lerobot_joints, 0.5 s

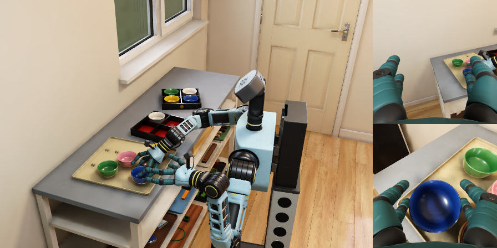R joints 72 18 -76 104 -142 65 -42, 530 112 897, 62 50 -61, 63 -77 0, 83, tips 18 -50 131, 19 50 131, -19 53 131, -19 -53 131. L joints 4 36 73 142 -85 88 -101, 342 380 1130, 94 -32 -7, -33 -93 -14, 112, tips 19 66 131, 19 -66 131, -19 -66 131, -19 66 131. Torso joints 564. Base. Camera -5 1436 1928, 21 -85 -49, -97 -24 0
{"right_j1.pos": 71.9, "right_j2.pos": 17.6, "right_j3.pos": -75.7, "right_j4.pos": 104.4, "right_j5.pos": -142.5, "right_j6.pos": 64.5, "right_j7.pos": -41.6, "right_grip.pos": 75, "right_thumb_x.pos": 18.5, "right_thumb_y.pos": -50.1, "right_thumb_z.pos": 131.0, "right_index_x.pos": 18.6, "right_index_y.pos": 49.5, "right_index_z.pos": 131.3, "right_middle_x.pos": -18.6, "right_middle_y.pos": 53.1, "right_middle_z.pos": 130.8, "right_ring_x.pos": -18.6, "right_ring_y.pos": -53.2, "right_ring_z.pos": 130.8, "left_j1.pos": 3.5, "left_j2.pos": 35.6, "left_j3.pos": 73.4, "left_j4.pos": 142.5, "left_j5.pos": -84.7, "left_j6.pos": 88.1, "left_j7.pos": -101.1, "left_grip.pos": 100, "left_thumb_x.pos": 18.6, "left_thumb_y.pos": 66.1, "left_thumb_z.pos": 131.0, "left_index_x.pos": 18.6, "left_index_y.pos": -66.2, "left_index_z.pos": 131.0, "left_middle_x.pos": -18.6, "left_middle_y.pos": -66.2, "left_middle_z.pos": 131.0, "left_ring_x.pos": -18.6, "left_ring_y.pos": 66.2, "left_ring_z.pos": 131.0, "t1.pos": 563.5, "forward.pos": 0.0, "left.pos": 0.0, "turn_left.pos": 0.0}

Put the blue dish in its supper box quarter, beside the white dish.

{"right_j1.pos": 76.2, "right_j2.pos": 26.3, "right_j3.pos": -69.4, "right_j4.pos": 112.4, "right_j5.pos": -132.9, "right_j6.pos": 69.3, "right_j7.pos": -44.7, "right_grip.pos": 76, "right_thumb_x.pos": 18.5, "right_thumb_y.pos": -50.4, "right_thumb_z.pos": 131.3, "right_index_x.pos": 18.6, "right_index_y.pos": 50.4, "right_index_z.pos": 131.1, "right_middle_x.pos": -18.6, "right_middle_y.pos": 45.9, "right_middle_z.pos": 130.5, "right_ring_x.pos": -18.6, "right_ring_y.pos": -46.7, "right_ring_z.pos": 130.9, "left_j1.pos": 3.5, "left_j2.pos": 35.7, "left_j3.pos": 73.5, "left_j4.pos": 142.6, "left_j5.pos": -84.6, "left_j6.pos": 88.1, "left_j7.pos": -101.0, "left_grip.pos": 100, "left_thumb_x.pos": 18.6, "left_thumb_y.pos": 66.1, "left_thumb_z.pos": 131.0, "left_index_x.pos": 18.6, "left_index_y.pos": -66.2, "left_index_z.pos": 131.0, "left_middle_x.pos": -18.6, "left_middle_y.pos": -66.2, "left_middle_z.pos": 131.0, "left_ring_x.pos": -18.6, "left_ring_y.pos": 66.2, "left_ring_z.pos": 131.0, "t1.pos": 563.6, "forward.pos": 0.2, "left.pos": 0.0, "turn_left.pos": 0.0}
